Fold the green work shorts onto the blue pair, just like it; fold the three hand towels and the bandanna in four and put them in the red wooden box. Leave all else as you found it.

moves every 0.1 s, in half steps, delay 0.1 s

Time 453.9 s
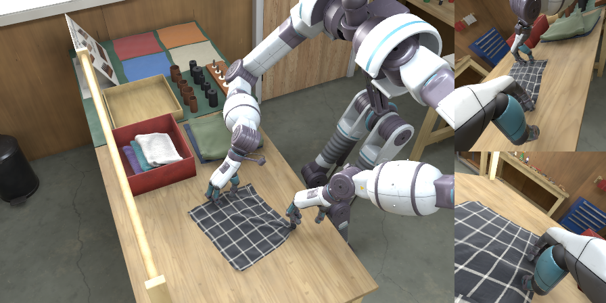C546 R488805488502600497415500447037t522529653i529587654m506587654e508759620 L558790452508600498597492479044t521474653i530410655m506410654e660676389

L457496483502464505500
L455502483500464504500
L449506485500462504500
L446508486500464504500e448530491
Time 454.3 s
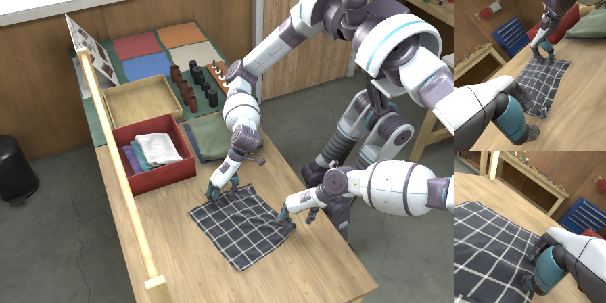C546 R488805488502600497415500447037t522529653i529587654m506587654e508759620 L548789448504600501600496507044t521474653i530410655m506410654e653682387

L445510485498464504500e442530490
L445512485497464505500e438534493
L446518486498464504500e437538495
L446522483498464504500
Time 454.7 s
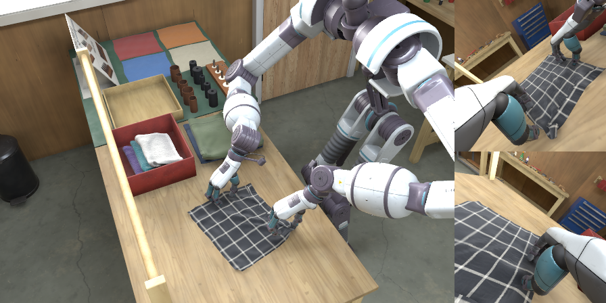C546 R488805488502600497415500447038t522529653i529587654m506587654e508759620 L538791445501600502595498530044t521474653i530410655m506410654e644686386

L447532484501468503500
L454546485501474503500
L463546488502482501500
L475538492502488501500
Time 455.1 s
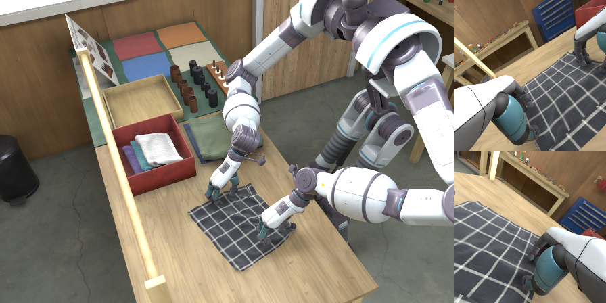C546 R488805488502600497415500447038t522529653i529587654m506587654e508759620 L526799441499600503586500552044t521474653i530410655m506410654e630696386

L488520496499494502500
L496508498
hold
R502502501
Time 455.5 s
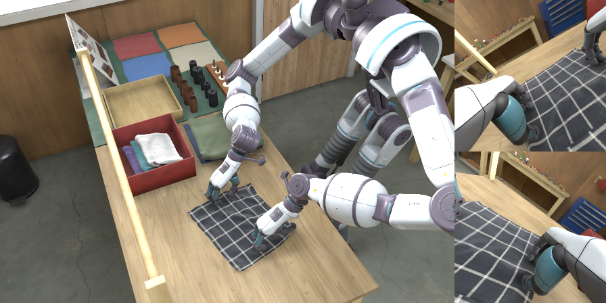C546 R488805488502600497415500447038t522529653i529587654m506587654e508759620 L524802440498600503583500555044t521474653i530410655m506410654e628698387

hold
R500504500 L500502500
L500504500
R500506500 L500506500
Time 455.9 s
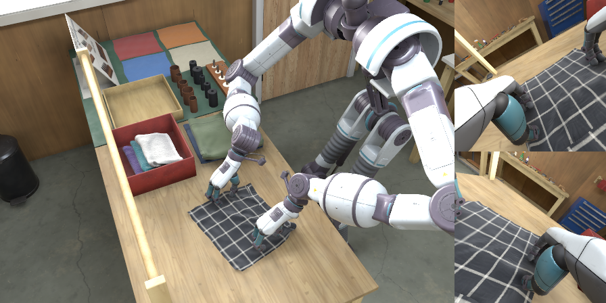C546 R488805488502600497415500447038t522529653i529587654m506587654e508759620 L524803440498600503583500555044t521474653i530410655m506410654e628699387

L500506500
L500506500
L500508500
L500508500
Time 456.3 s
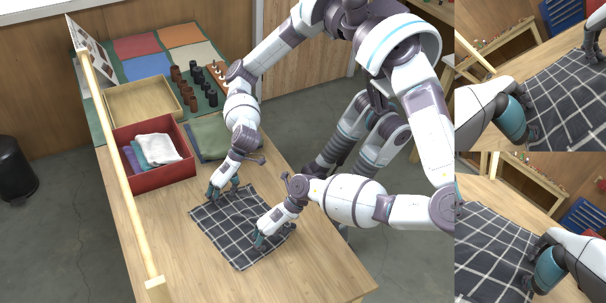C546 R488805488502600497415500447038t522529653i529587654m506587654e508759620 L524803441498600503583501555044t521474653i530410655m506410654e628699387

L500508500
hold
Li500499500m500500501
hold
Lt500500501
R500506500500500500500
Lm500499501
Rt500501500i500498500m500499500 Lt500498500i500502500m500502500
Rt501508499i500493499m500496500 Lt500495500i500505500m500505500
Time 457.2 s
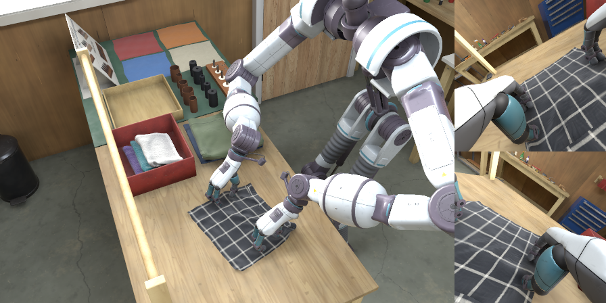C546 R489805488502600497415501447037t521530653i529586654m506587654e508759620 L524803441498600503583500555043t521474654i530410655m506410655e628699387

Rt501517496i500488497m500494498 L500508500t500494500i500505500
R497506501t502524494i500485496m500492498 L501506498t501494500i500505500m500505500
Rt501519495i500488497m500493499 Lt501493499i500505500m500505500
R498504499t501511497m500494499 L499506497t501493499i500505500m500505500
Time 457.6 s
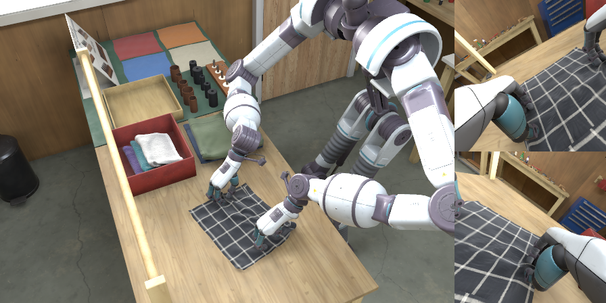C546 R488805489502600497415500447003t523551648i529571651m506579652e508759620 L524803441498600503584500555033t521470654i530417655m506417654e628699387

Rt501507498i500494499m500495500 Li500505500m500505500
R500506500t501508497i500493498m500495499 Lt500496500i500505500m500505500
R500506500t501509497i500492498m500495499 Lt500496500i500505500m500505500
Rt501510497i500491498m500495500 Li500506500m500505500
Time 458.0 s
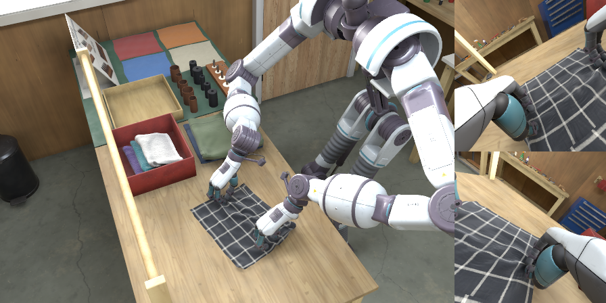C546 R488806488502600497415500447000t523552648i530571652m506574651e508759620 L524803441498600503584500555023t522465653i530422655m506422654e628699387

Ri500490497 L500508500t500495500i500506500m500505500
R500508500t501511497i500489497m500496500 Lt500495500i500506500m500505500
Rt501513495i499488496m500496499 L501508498t500494500i500506500m500505500
Rm500495499 Lt500493500i500507500m500505500
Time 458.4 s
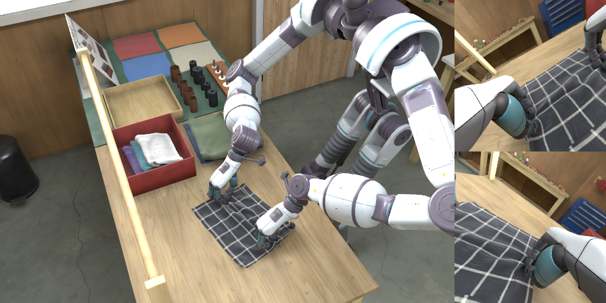C546 R488805488502600497415500447000t523552650i530570653m506571652e508759620 L524803441498600503584500555014t521463654i530428655m506429655e628699387

R501508498t501514495i499488496 L499506497t500492499i500507499m500505500
R500508500i500487496 Lt500491499i500508499m500505500
Rt501515495 Lt500492499i500506499m500505500
R500508500i500487495m500496498 Lt500493499m500506499
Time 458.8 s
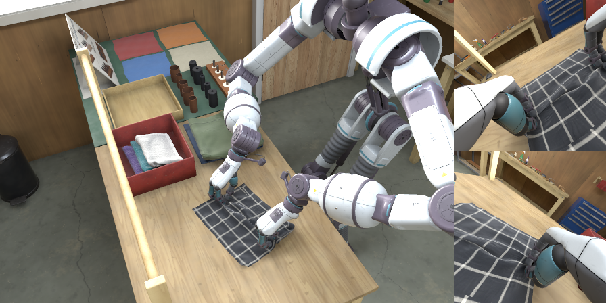C546 R488805488502600497415500447000t523551650i530569653m506569652e508759620 L524803441498600503584500555000t522456654i530437655m506435655e628699387

Rt501516494i499486495m500495499 Lt500492499
R501506498t501516494
Lt500492499m500502500
Rt501517493i500485494m501495498 Lt500492498i500503499m500502499
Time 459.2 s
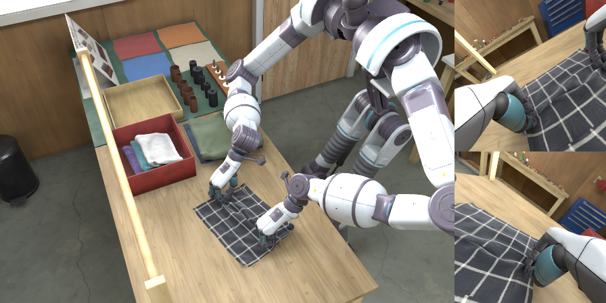C546 R488805488502600497415500447000t523551651i529569654m506568653e508759620 L524803441498600503584500555000t522454654i530438655m505437655e628699387

R500508500t501518493 Lt501482494i499510496m501506497
Lt502473489i499516493m501509495
Lt503471488i499517492m501510495
R500506500
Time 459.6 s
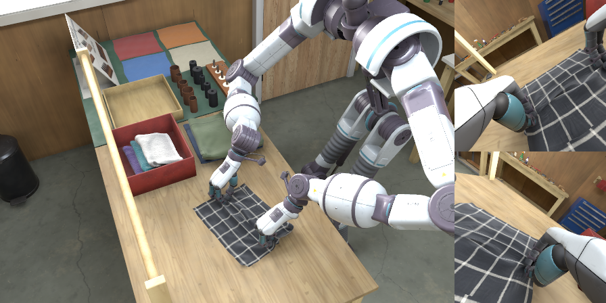C546 R488805489502600497415500447000t523551651i530569654m506568653e508759620 L524803441498600503584500555000t521451654i530440654m505438654e628699387

hold
L501508498
hold
R501508498
L502506496
hold
R500506500 L499508497
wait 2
L501506498
R501508498
hold
L501508498
R500506500
hold
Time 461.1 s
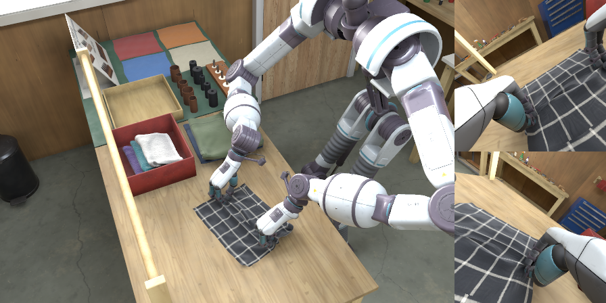C546 R488805488502600497415500447000t523551651i530569654m506568653e508759620 L524803441498600503584500555000t521451654i530440654m505439654e628699387

hold
R500508500 L501506498
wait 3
R500502500501494498500 L499502497
R500494500501488498500 L499496497
R500484500500484500500 L499486497
R502472501500482500500 L499476497
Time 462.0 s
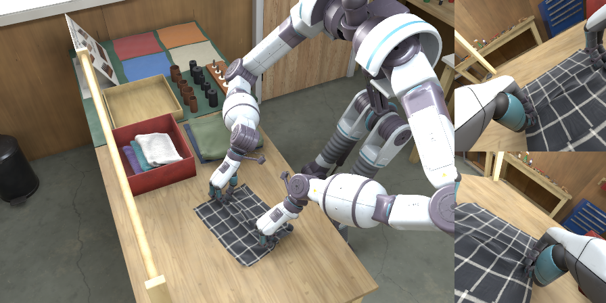C546 R488804488502600497418501442000t523551651i531569654m506567653e507758621 L524803441498600503583500555000t521451653i530440654m505439654e628699387

R504466502499486502500 L500468500499500502500
R502462501495494504500 L502464501498500504500
R502464501495500504500 L500466500495500504500
R502466501498502504500e492490503 L500468500
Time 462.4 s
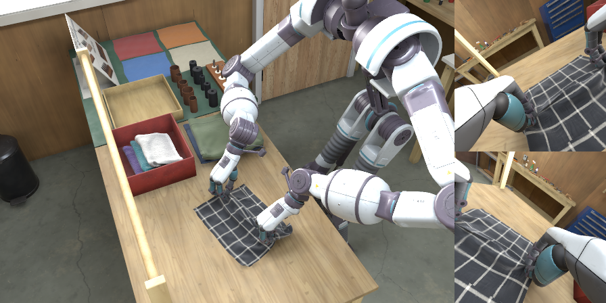C546 R489797489500600495423497436000t523551651i531569654m506567653e505755624 L524795440496600501583503555000t521451653i530440654m505439654e631696386

R502474501498502504500e491490500 L500474500498502504500
R500482500 L500482500
L500492500
hold
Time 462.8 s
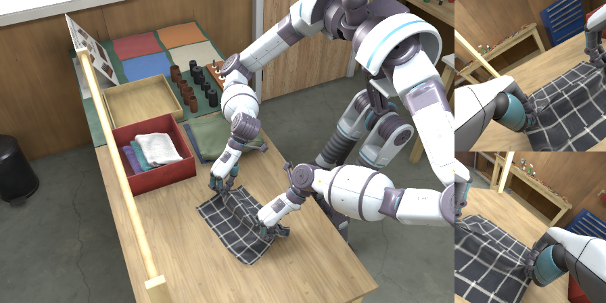C546 R489793489498600495422495437000t523551651i531569654m506567653e504754624 L524791440494600500584505554000t521451653i530440654m505439654e632695386

hold
hold
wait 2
R502486501499500502500 L502488501497500501500
R502470501498500504500 L502472501496500503500
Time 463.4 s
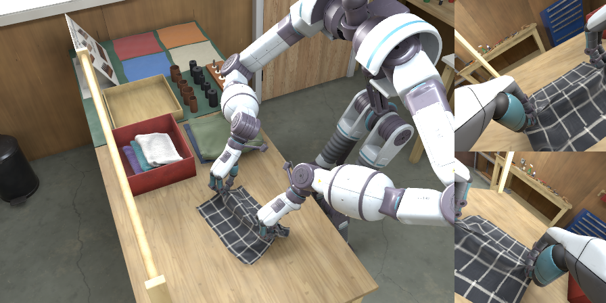C546 R489792489498600494422495437000t523551651i531569654m506567653e503754624 L524791440494600500584505554000t521451653i530440654m505439654e632694386

R502450501495502506500 L500452500495502506500
R503440504495502506500 L498440499495502506500
R503436504494504508500e487488500 L496434500494504508500
R501436503495504509500e486486497 L494436499494504508500
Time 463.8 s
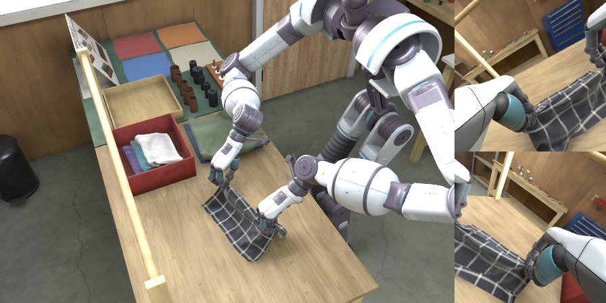C546 R489780489493599491422489439000t523551651i531569654m506567653e502752624 L523779440489599496584511553000t521451653i530440654m505439654e636691386

R494440504495506509500e487488495 L483440498495506509500
R485442503496508507500e488486494 L472442497496508507500
R475450505497508505500e487486495 L462452496497508505500
R468456506497508505500e486486497 L452458498497508505500
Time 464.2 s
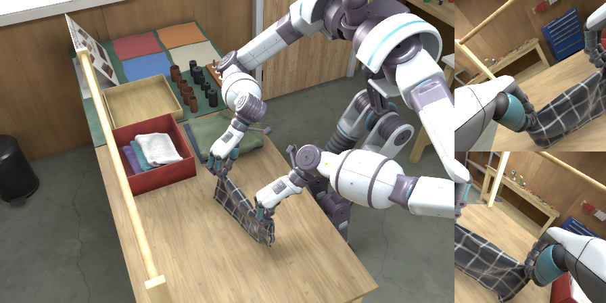C546 R486768490488598488420483443000t523551651i531569654m506567653e499749623 L518767439484599494586517548000t521451653i530440654m505439654e637687385

R462468508497508505500e488488501 L445468499497508505500
R458476508497510505500e490490502 L439474496496510507500
R456482507497510505500e492490503 L437482495496510507500e462502499
R455490504497510505500 L436490494497510505500
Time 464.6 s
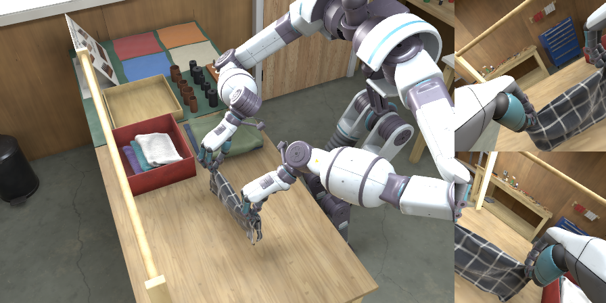C546 R479763491484598487417479448000t523551651i531569654m506567653e497747623 L508762439480598493588521543000t521451653i530440654m505439654e632688385

R453492503497508505500 L436492494497508505500
R453494500497508505500 L436494494497508505500
R454496501498508504500 L440496494498508504500
R460498500498508504500 L446498495498508504500
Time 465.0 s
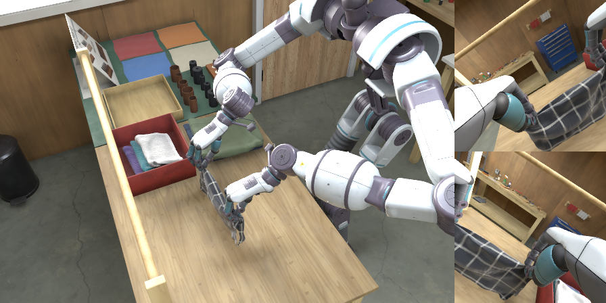C546 R468762491480597486415476454000t523551651i531569654m506567653e496746623 L493761437477597492590524537000t521451653i530440654m505439654e622690385

R469498500 L459498497
R478500500499504502500e494492499 L471498496500504504500
R486500502 L485500499501502503500
hold
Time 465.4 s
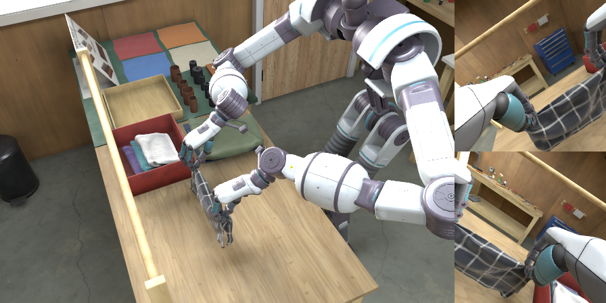C546 R463762491478597486414475457000t523551651i531569654m506567653e496746622 L487760436475597493590526534000t521451653i530440654m505439654e618691385

hold
hold
hold
hold
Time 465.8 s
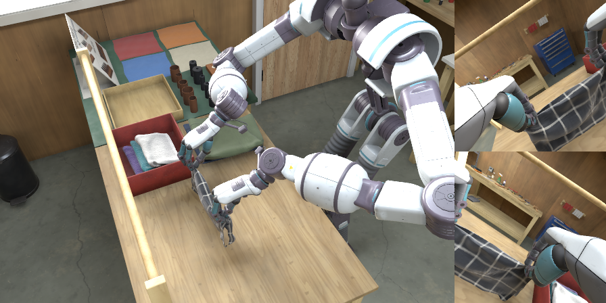C546 R463761491478597486414474457000t523551651i531569654m506567653e495745623 L487760436475597493590526534000t521451653i530440654m505439654e618691385

hold
hold
hold
hold
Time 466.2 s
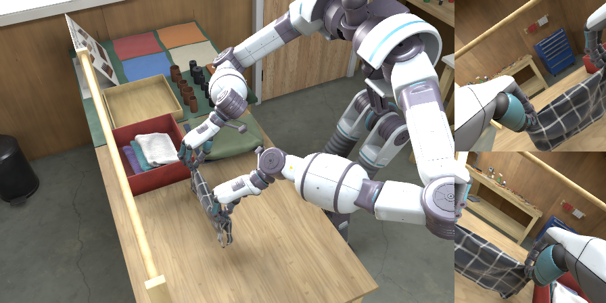C546 R463762491478597486414474457000t523551651i531569654m506567653e495745623 L487760436475597493590526534000t521451653i530440654m505439654e618691385

hold
hold
hold
hold
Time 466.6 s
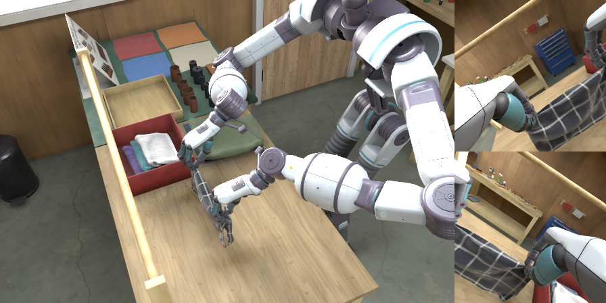C546 R463762491478597486414474457000t523551651i531569654m506567653e495745623 L487761436475597493590526534000t521451653i530440654m505439654e618691385

hold
hold
hold
hold
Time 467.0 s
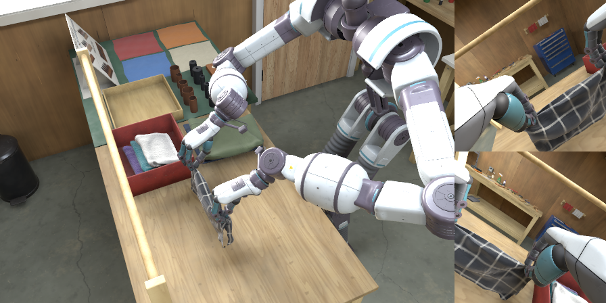C546 R463762491478597486414474457000t523551651i531569654m506567653e495745623 L487761436475597493590526534000t521451653i530440654m505439654e618691385

hold
hold
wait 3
R505512503500500504500 L502510501498500504500
R512524504498502508500 L507522504496502507500
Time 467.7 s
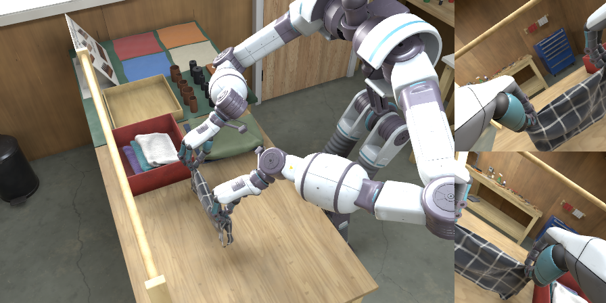C546 R463762491478597486414474457000t523551651i531569654m506567653e496745623 L486761436475596493590526534000t521451653i530440654m505439654e618692385

R519540507496502512500 L514538507495502511500e510514503
R522544509494502515500 L520544510494502512500e513516502
R528548512494502515500 L523548512495502513500
R533550515494502512500 L528550512496502512500
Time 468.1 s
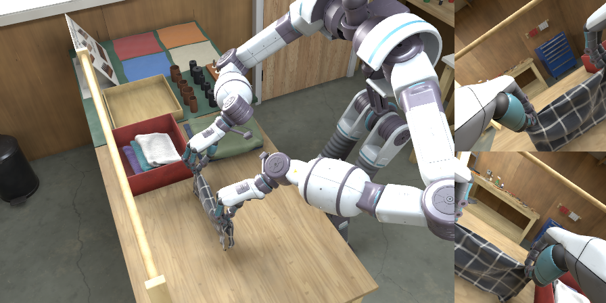C546 R466769493470594484416466459000t523551651i531569654m506567653e502751627 L489768438468594489589534531000t521451653i530440654m505439654e621695386

R534544513495502511500 L530542511496502512500
R537542515497500510500e530522524 L536540514497500510500
R539538516498500508500e527518523 L539538516496500507500
R541538517496500507500e527518523 L541538517496500507500
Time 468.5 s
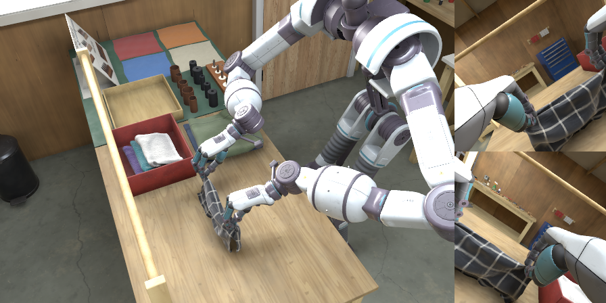C546 R473778495463591481418458460000t523551651i531569654m506567653e508756632 L495776440461591487586541530000t521451653i530440654m505439654e625700387

R539538516496500507500e530520520 L543536517496500507500
R541538517499500506500e532520521 L543536517499500506500
R539534516499500506500e533518519 L541534517499500506500
R541538517497500505500e533518519 L542538515497500505500
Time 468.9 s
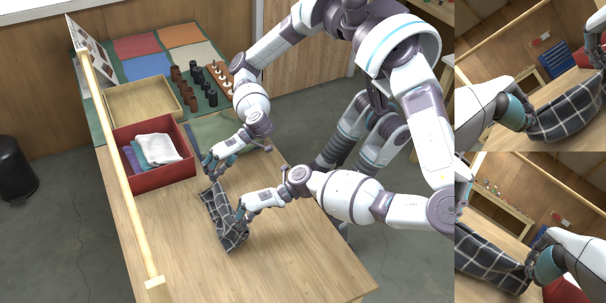C546 R480784498459589480420454461000t523551651i531569654m506567653e513759635 L502783444457589486584545529000t521451653i530440654m505439654e628702388

R541538517496500507500e533518519 L543538517496500507500
R541536517496500507500e531516518 L541536517496500507500
R542536515499500506500 L541536517497500505500
R539536516499500506500 L541536517497500505500
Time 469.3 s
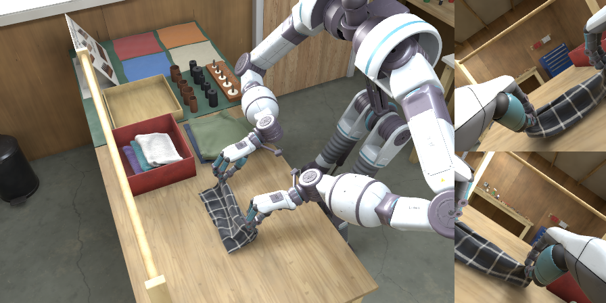C546 R488791502455587478422450462000t523551651i531569654m506567653e519763640 L511790447453587484582550528000t521451653i530440654m505439654e631706389

R539534516497500505500 L539534516
R533528515497500505500 L534530513500500504500
R528522512e518506509 L526522511500500504500
R520518508e509504505 L520518508498500504500
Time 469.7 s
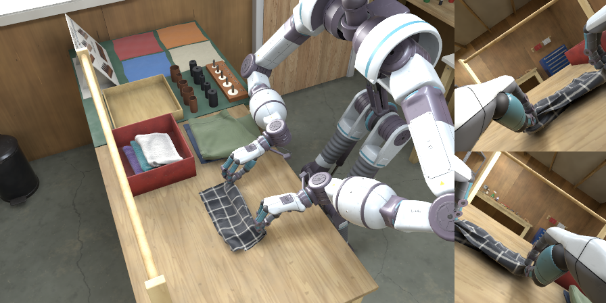C546 R496798505451584476424446463000t523551651i531569654m506567652e527766643 L519797450450585483580553527000t521451653i530440654m505440654e634710390

R510510503499500502500
hold
hold
hold
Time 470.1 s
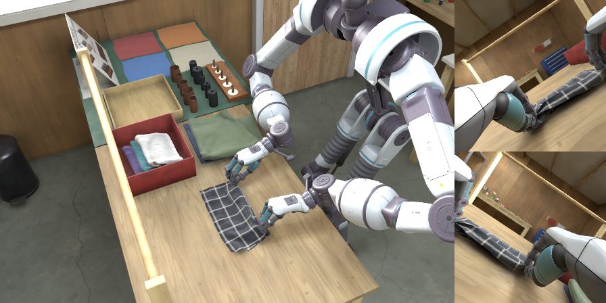C546 R498800506451584476425445463000t523551651i531569654m506567652e527766644 L521799451448584482579555527000t521451653i530440654m505440654e634711391

hold
L504496502497500505500
L504490505496500512500e497504501
L508482506493500519500
L508476506490500524500
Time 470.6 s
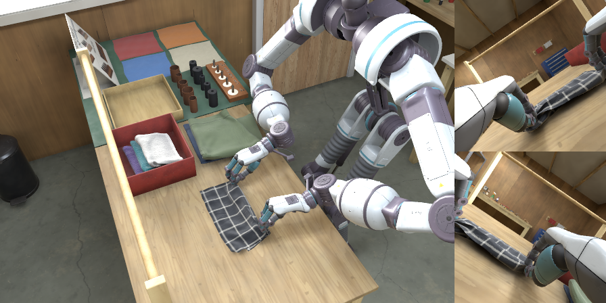C546 R498800506451584476425445463000t523551651i531569654m506567652e527766644 L521797451444581481577559526000t521451653i530440654m505440654e634712391

L512478508489500526500
L510476507491500527500
L510476507491500527500
L508476506491500527500
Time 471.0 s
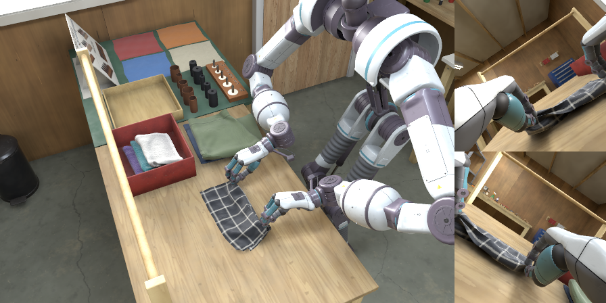C546 R498800506451584476425445463000t523551651i531569654m506567652e527766644 L523792453433570476567571522000t521451653i530440654m505440654e635714392

L508480506490500524500
L506482505491500522500
L506486505493500519500
L503490504495500513500e491510504
